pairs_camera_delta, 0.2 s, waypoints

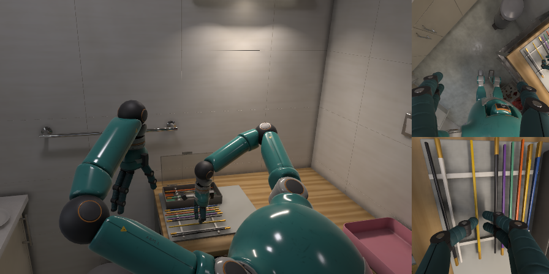R -23 329 1351, -7 87 49, -22 -49 84, 7, tips 0 -13 145, 12 12 147, -12 12 146. L -193 162 927, -3 94 33, 50 -28 82, 126, tips 0 75 145, 12 -74 147, -12 -74 147. Base. Camera 806, 2 -94 -33

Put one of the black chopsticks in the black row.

R: position x=-26 y=-6 z=+11 rotation rx=+0.0 ry=+0.0 rz=-0.1 grip=-1 thumb thumb_x=+0 thumb_y=+1 thumb_z=+0 index index_x=+0 index_y=-1 index_z=+0 middle middle_x=+0 middle_y=-1 middle_z=+0 | L: position x=+0 y=+0 z=+0 rotation rx=+0.0 ry=+0.1 rz=-0.3 | base forward=+0 left=+0 turn_left=+0.0
